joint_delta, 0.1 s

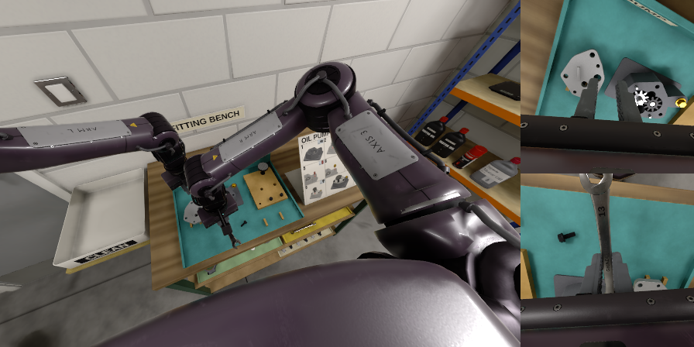R joints 100 2 -119 98 -60 5 -12, 389 35 897, 0 0 -100, -30 96 0, 12. L joints 104 21 -126 84 -60 17 0, 539 125 931, 0 -2 -100, 44 -90 2, 22. Torso joints 782. Base. Camera 129 -20 1485, 58 -18 -79, -29 -96 0

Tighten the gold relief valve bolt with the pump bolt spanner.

R515458490497519515363488 L500500500499500500502500 B500500500
